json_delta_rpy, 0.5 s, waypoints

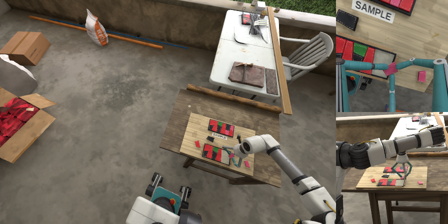R 513 -304 28, -1 -1 -100, -13 -99 1, 23, tips 0 -17 167, 15 9 167, -16 10 167. Base. Camera 181 16 1025, 43 18 -89, 39 -92 -1

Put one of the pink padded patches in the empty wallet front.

{"arm": {"position": {"x": -34.2, "y": 37.4, "z": -18.0}, "rotation": {"roll": 0.3, "pitch": 0.2, "yaw": 39.4}, "grip": 0.05, "thumb": {"thumb_x": 0.0, "thumb_y": 4.5, "thumb_z": -2.2}, "index": {"index_x": -6.7, "index_y": -3.2, "index_z": -3.0}, "middle": {"middle_x": 7.6, "middle_y": -5.2, "middle_z": -3.9}}, "base": {"forward": 0.1, "left": -0.2, "turn_left": 0.0}}
